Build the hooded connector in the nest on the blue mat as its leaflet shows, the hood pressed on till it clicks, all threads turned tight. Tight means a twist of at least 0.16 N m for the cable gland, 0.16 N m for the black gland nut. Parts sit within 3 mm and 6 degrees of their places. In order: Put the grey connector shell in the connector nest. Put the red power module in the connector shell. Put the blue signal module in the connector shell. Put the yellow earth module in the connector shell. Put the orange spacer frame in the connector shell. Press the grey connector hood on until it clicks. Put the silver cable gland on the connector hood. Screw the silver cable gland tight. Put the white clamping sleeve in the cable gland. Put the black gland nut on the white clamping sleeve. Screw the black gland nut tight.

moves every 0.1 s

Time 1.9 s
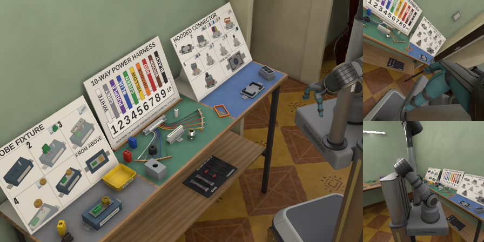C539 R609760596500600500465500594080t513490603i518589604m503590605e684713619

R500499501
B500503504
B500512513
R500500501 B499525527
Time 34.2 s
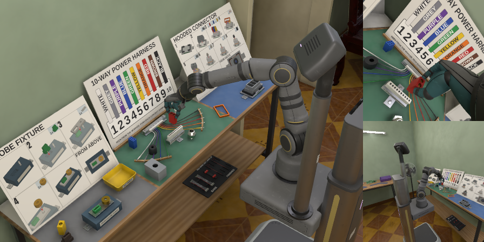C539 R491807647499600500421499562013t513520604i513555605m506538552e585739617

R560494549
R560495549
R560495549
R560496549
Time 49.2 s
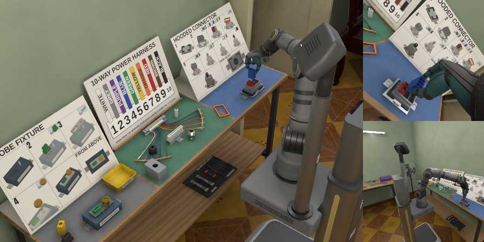C539 R573805717500600500422500562013t513520604i513555605m505537553e606740627

R510511508
hold
hold
hold
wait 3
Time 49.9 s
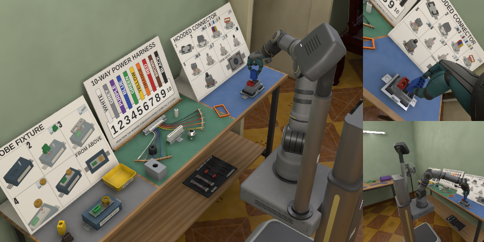C539 R575807718500600500422500562013t513520604i513555605m505537553e607742629

hold
hold
R499501500
hold
hold
R499500500
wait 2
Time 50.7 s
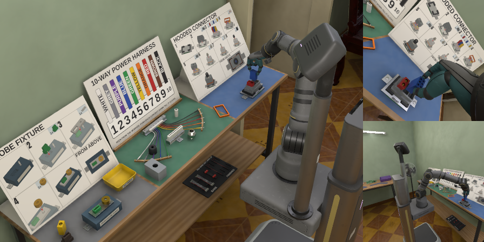C539 R575808718500600500422500562013t513520604i513555605m505537553e607742629

hold
R500502501
R500504501501499500500
R500505501
R500505501
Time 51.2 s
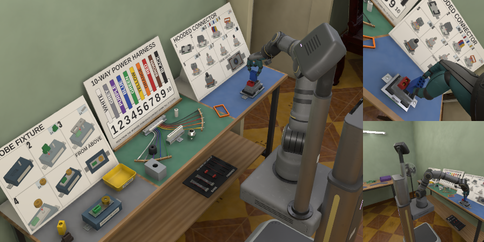C539 R575809718500600501421499561013t513520604i513555605m505537553e608742629

R500506501
R500506500
R500506500
R500506500
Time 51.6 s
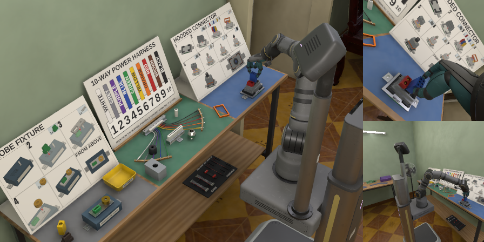C539 R575811718500600501421499561013t513520604i513555605m505537553e608742630

R500506500
R500506500
R499504500
R499503501
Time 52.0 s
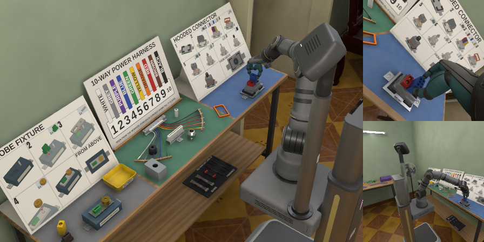C539 R575813718500600501421499562013t513520604i513555605m505537553e608742630

R499502501
hold
hold
R499501500
R499501499
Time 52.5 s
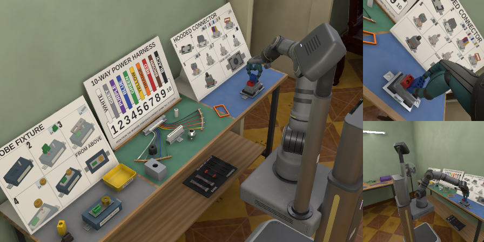C539 R575814718500600501421499562013t513520604i513555605m505537553e608743630

R500501499
hold
R501500500
hold
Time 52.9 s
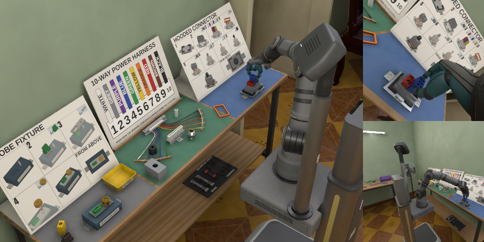C539 R575814718500600501421499562013t513520604i513555605m505537553e608742630

R501500501
R500501501
R500502501
R499504500
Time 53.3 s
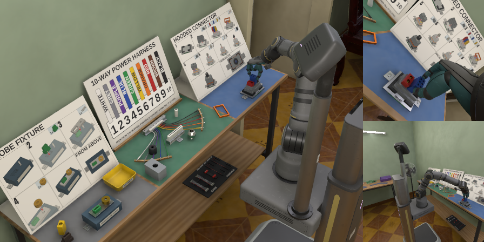C539 R575814718500600501421499562013t513520604i513555605m505537553e608743630

R499505500
R499506500
R500506500
R500506500
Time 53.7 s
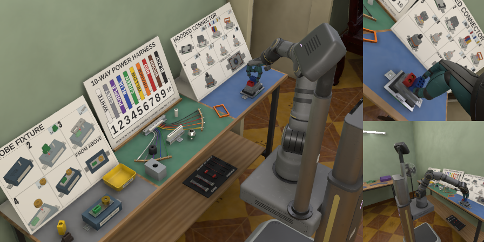C539 R575816718500600501421499561013t513520604i513555605m505537553e609743631

R500506500
R500506500
R500506500
R500506500
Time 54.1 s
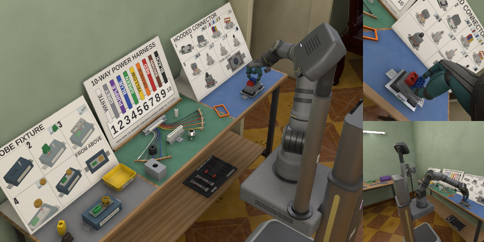C539 R575819718500600501421499562013t513520604i513555605m505537553e609743632

R500505500
hold
hold
R500501500
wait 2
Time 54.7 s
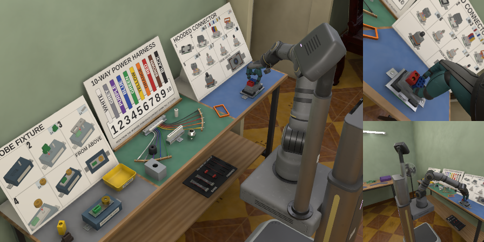C539 R575820718500600501421499562013t513520604i513555605m505537553e609744632

Rt500510498i501490498
R500500500500499500500t500499500i500499500
Ri500501500
R499498500500500500500t500498500i500501500
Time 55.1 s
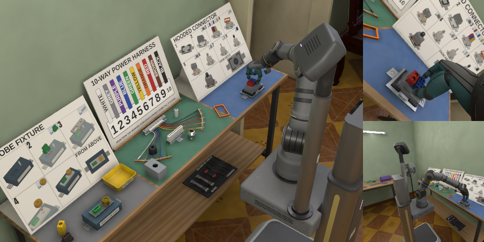C539 R575820718500600501421499561016t513519604i512557606m505537553e609744632

R499488500500501500500t500498500i500501500
R499477500t500497500i500502500
R500473500t500493500i500509499m500500503
R500477501t500488500i501514499m500500505
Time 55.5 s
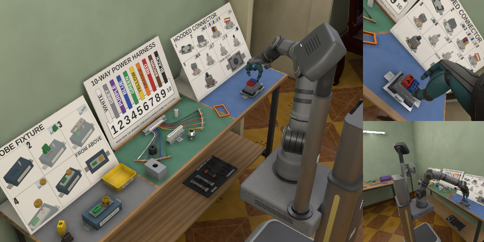C539 R575813718500600501421499562023t513514604i512562605m505537555e608742630

R500486501t500490500i501513500m500500505
Rt500494500m500500505
Ri500503500m500500504
Rm500500503
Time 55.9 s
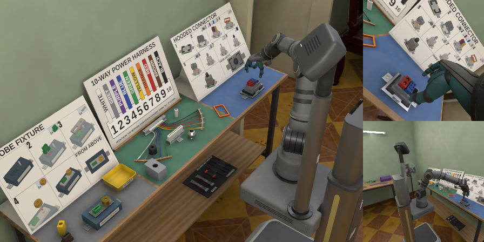C539 R575810718500600501421499562036t513506604i513573605m505537561e608742629

Rm500500502
hold
B500504500
B499511500
R499499499 B499519500
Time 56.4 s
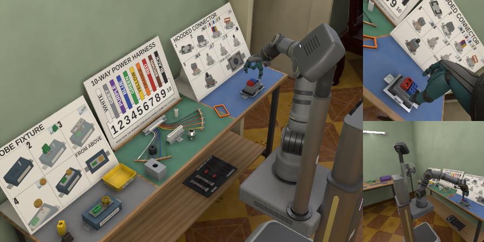C539 R573810716500600501421499562036t513506604i513573605m505537562e607742628

B498527500
B498535500
B497542500
B496548500
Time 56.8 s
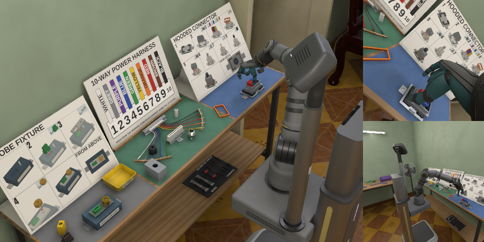C539 R565810703500600501421499562036t513506604i513573605m505537562e599742616

B496554500
B496560499
B496564499
B495568500
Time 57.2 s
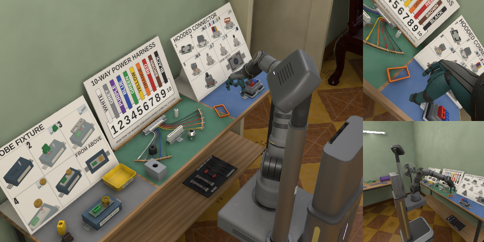C539 R550810682500600501421499562036t513506604i513573605m505537562e585742596

B495571500
B495573499
B495574499
B495575500
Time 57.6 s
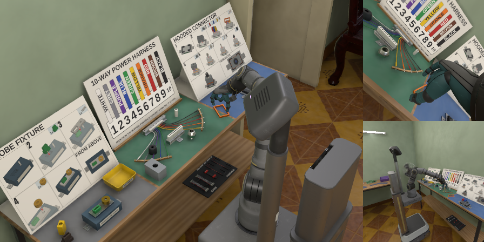C539 R533810657500600501421499562036t513506604i513573605m505537562e568742572

B495574500
B495572499
B495569499
B495566500
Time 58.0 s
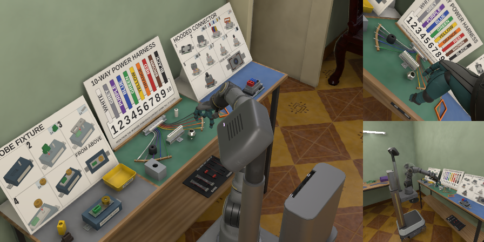C539 R516810633500600501421499562036t513506604i513573605m505537562e551742547

B496562500
B496557500
B496552499
B497546499
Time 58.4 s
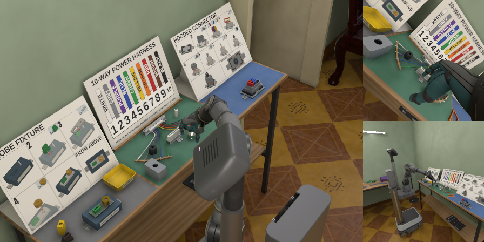C539 R503810613500600501422499562036t513506604i513573605m505537562e537742527

B498538500
B498531500
B498523500
B499515500
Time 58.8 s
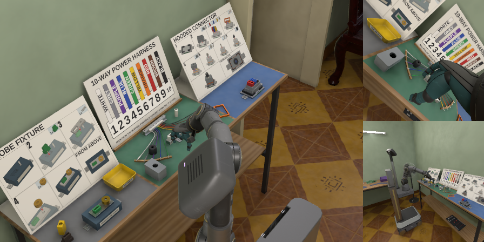C539 R496810604500600502422499562036t513506604i513573605m505537562e529742515

B500507500
hold
hold
hold
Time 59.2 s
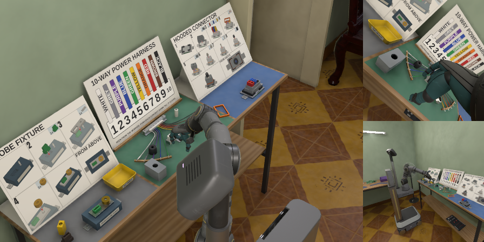C539 R495810603500600501422499562036t513506604i513573605m505537562e528742514

hold
R490499493500503500500t500502500i500498500
R479498484500506500500t500505500i500495500
R463498472500510500500i500495500
R453499464500513500500t500504500i500496500
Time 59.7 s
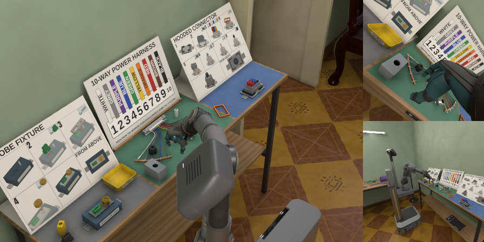C539 R489810598500600501426499567031t513509604i513569605m505537562e525739509

R445499458500515500500i500497500
R443500455499516500500t500509499i500491499m500500499
R442500455499517500500t500501500i500499500m500500501
R442501455499517500500
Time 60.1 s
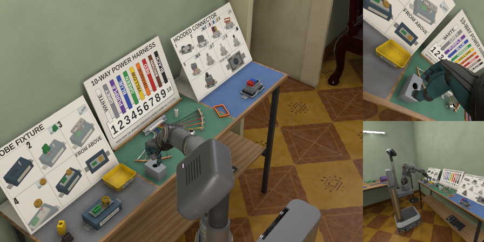C539 R470810582500600501440500580022t513515604i513563605m505537562e518735496

R441501455500517500500m500500501
R441501455500517501500i500502500
R441501456500517501500
R442502456500517501500
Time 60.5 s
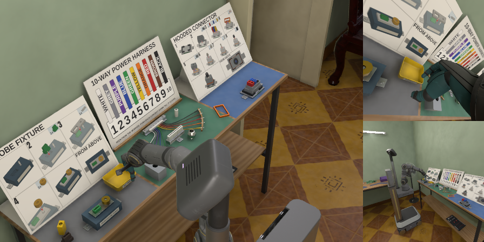C539 R449810566501600501457500590027t513512604i513566605m505537563e514735492

R442502456500518500500
R442503456500518500500
R441503456500518501500
R441504456500517501500e459519530
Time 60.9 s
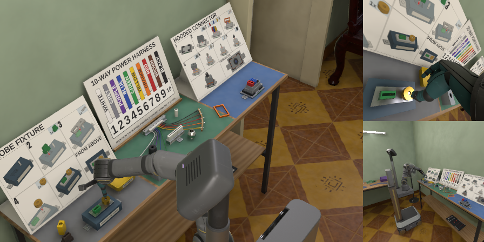C539 R428811550501600500478500597027t513512604i513567605m505537563e506738500

R442506455500517501500
R443508456500517501500
R447509459500515500500
R453511463500514500500
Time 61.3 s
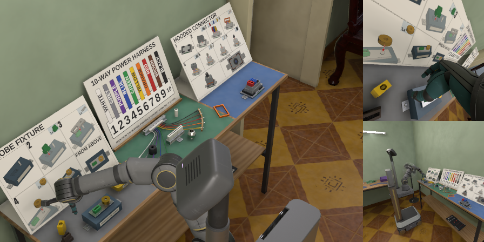C539 R408814534500600500498500600027t513512604i513567605m505537563e487748506

R465512472500510500500
R476512481500507501500
R488508491
hold
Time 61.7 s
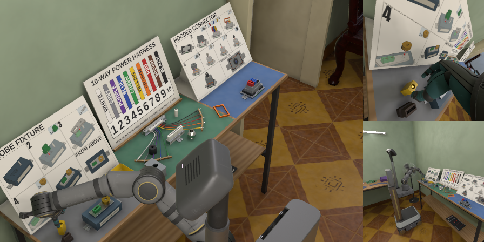C539 R397818525500600500508500600027t513512604i513567605m505537563e475757504

hold
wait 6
R501499501
hold
hold
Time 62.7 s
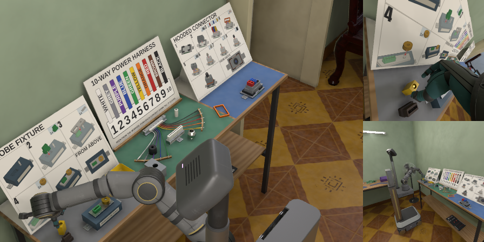C539 R397818525500600500508500600027t513512604i513567605m505537563e475757504

R501504501500502500500t500501500i500498500
R501508500t500506500i500495500m500500499
R501513500500503500500t500503500i500498500
R501515500t500504500i500497500
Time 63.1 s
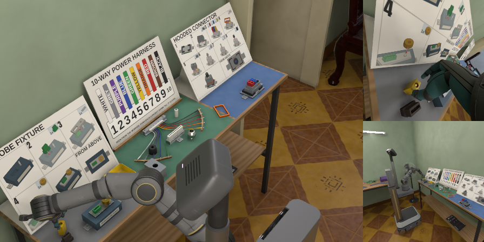C539 R398821525500600500511500599022t513515605i513563605m505537562e474758504

R500514501t501510498i501490498m500500498
R500510501t500503500i500497500m500500501
Rt500499500i500502500m500500501
Rt499496501i499505501
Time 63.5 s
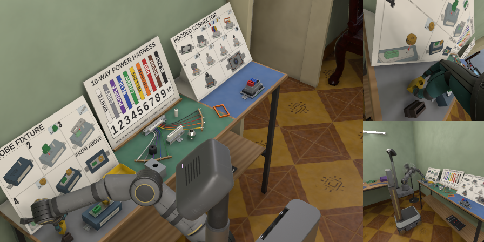C539 R398824525500600500511500599018t513518604i513561605m505537562e473759504

Ri499503500
Ri500501500
hold
Rt500504500i500498500
Rt500507499i500496500
R501500500500501500500i500496500
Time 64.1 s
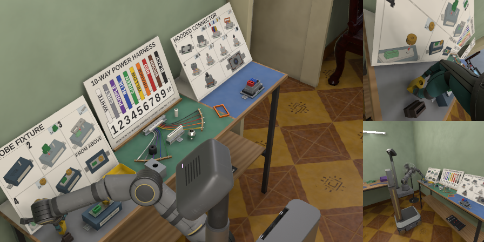C539 R398824525500600500511500599016t513520604i513560605m505537562e474759504

Rt500505500i500496500
Rt500499500i499500500
Rt501506499i501493499m500500499
R500500501t501513496i502486496m500500497
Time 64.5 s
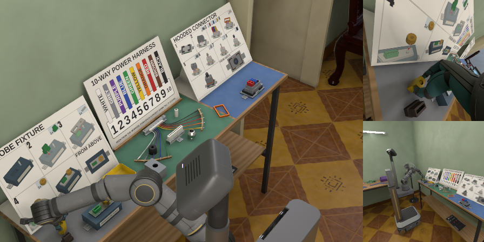C539 R398824525500600500512500599013t513522604i513559605m505537562e473759504

Rt502518495i503482495
Rm500500497
Rt501518495i502482495m500500497
hold
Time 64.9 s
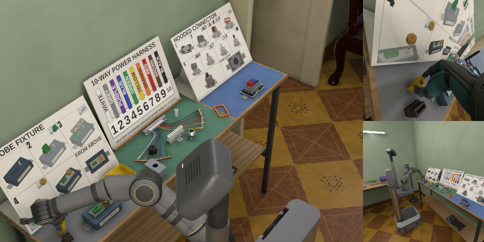C539 R398825525500600500512500599012t513523604i514558605m505537558e473759504

Rm500500497
R501498501t502518494
R501489501
R501477500499499500500m500500498e505495501
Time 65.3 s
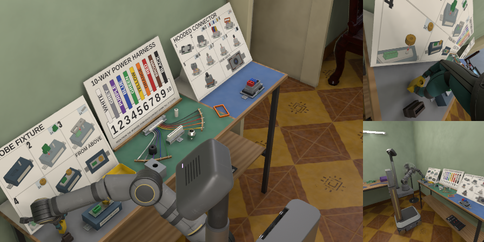C539 R398823525500600500512500599011t513523604i513558605m505537555e474759504

R502460499e508491499
R506448496e512486496
R516444488m500501498e519478491
R527448478e528471488
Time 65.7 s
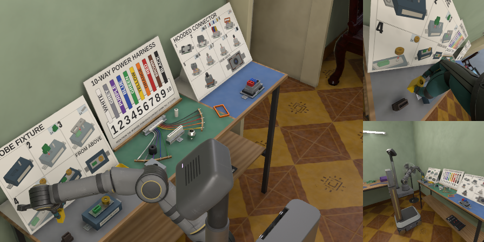C539 R401805522500600500511501599012t513523604i513558605m505537553e478754503

R539461469e537467485
R546475464e542467482
R546494465e540473482
R540507469
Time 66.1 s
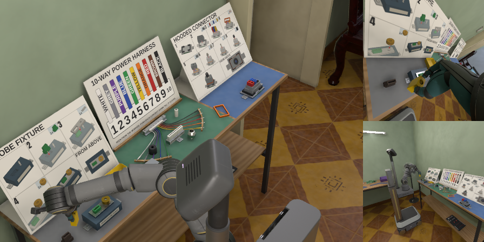C539 R416798510499600500511500599012t513523604i513558605m505538552e492742497

R527517479
R516518488
R507514496
hold
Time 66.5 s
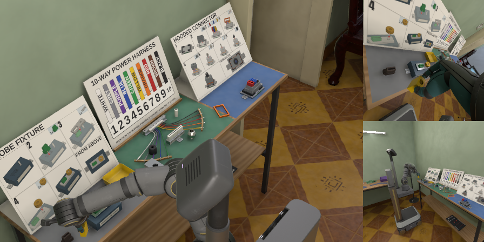C539 R422803506500600500511500599012t513523604i513558605m505538552e497740494

hold
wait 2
B500499500
B501494500
B502486500
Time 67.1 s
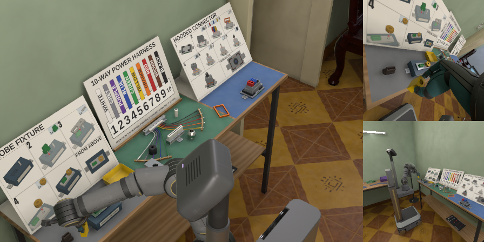C539 R422803506500600500511500599012t513523604i513558605m505538552e497740495

R501499502 B503477500
B504470500
B505463500
B505457500
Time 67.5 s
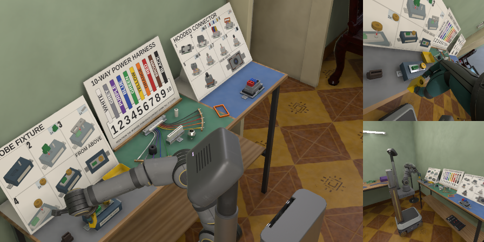C539 R428803516500600500511500599012t513523604i513558605m505538552e504740505

B506450500
B507445500
B508440500
B509435500
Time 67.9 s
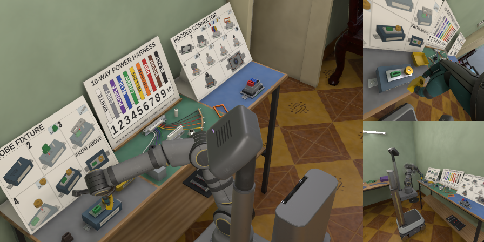C539 R440803536500600500511500599012t513523604i513558605m505538552e516740524

B509431500
B509429499
B509427499
B510426500
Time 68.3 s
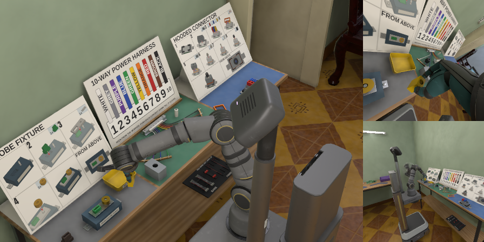C539 R454803558500600500511500599012t513523604i513558605m505538552e531740549

B510426500
B510426500
B509427500
B509429500
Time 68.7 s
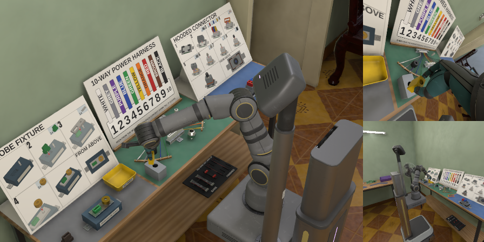C539 R470803584500600500511500599012t513523604i513558605m505538552e547740576

B509433500
B508436500
B507440500
B507446500
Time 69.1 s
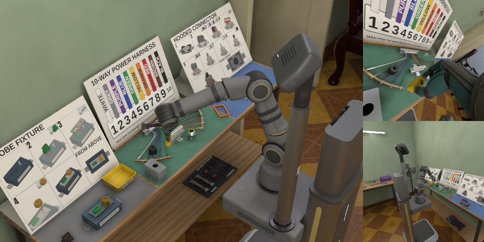C539 R487803611500600499511500599012t513523604i513558605m505538552e562740599

B507452500
B506458500
B504464500
B503471500
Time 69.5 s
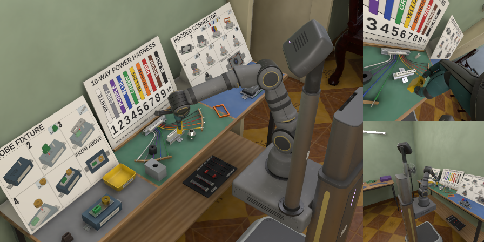C539 R496803627500600499511501599012t513523604i513558605m505538552e571740615

B503479500
B502487500
hold
hold
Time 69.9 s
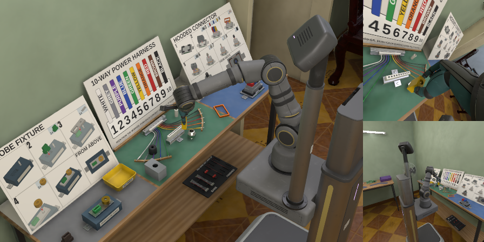C539 R500803632500600499511501599012t513523604i513558605m505538552e575740620

hold
hold
hold
R508499509500497500500
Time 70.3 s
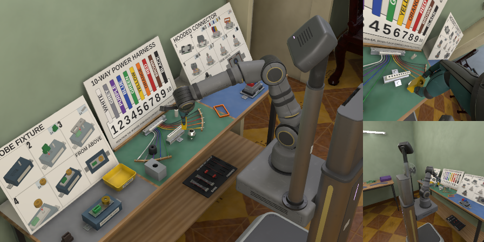C539 R499803632500600500511500599012t513523604i513558605m505538552e575740620

R517497519500494500500
R530496534500490500500
R538496544500486500500
R545496551500484500500t503517495i502482494
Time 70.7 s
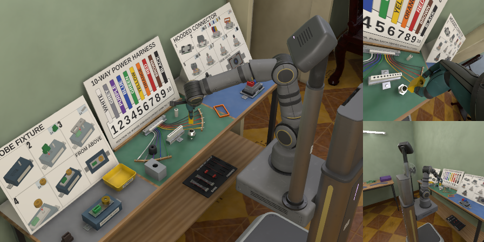C539 R508802641500600499500501600012t513523604i513558605m505538552e586736614

R547496553500483500500
R548497554500483500500
R548497554500483500500
R548498554500483500500
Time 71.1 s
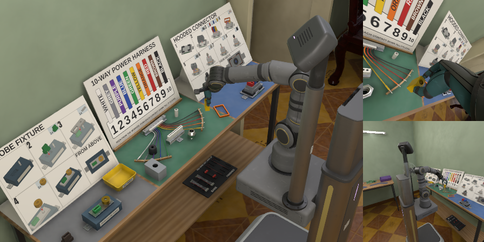C539 R525802660500600499480501598012t514523604i512558605m505538552e600735601

R548498554501482500500
R548499555501482500500
R548499555501482500500
R548500555501483499500t500518494
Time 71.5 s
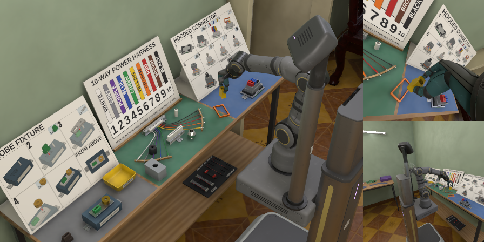C539 R541801680499600499459500591012t514523604i512557605m505538552e605735601

R548501554501483499500
R548501554500482499500
R548502555500482500500
R549503555501482500500
